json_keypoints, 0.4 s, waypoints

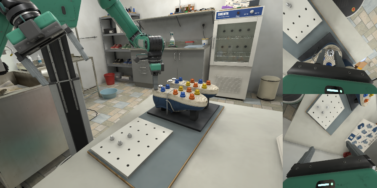R 517 13 365, 31 36 -88, 14 90 42, 110. L 316 416 172, 0 -1 -100, -89 46 -1, 32. Base. Camera 952 9 439, -82 42 -38, 48 88 -7
{"right": {"points": [480.2, -30.4, 471.1, 507.6, -45.5, 338.3, 526.5, 71.1, 392.5]}, "left": {"points": [316.4, 417.4, 292.0, 293.4, 427.5, 171.9, 339.5, 403.9, 172.2]}, "base": [0.0, 0.0, 0.000]}

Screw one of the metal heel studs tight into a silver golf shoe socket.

{"right": {"points": [480.0, -30.4, 471.1, 507.5, -45.6, 338.2, 526.3, 71.1, 392.5]}, "left": {"points": [316.2, 422.2, 292.0, 293.2, 432.4, 171.8, 339.4, 408.7, 172.2]}}
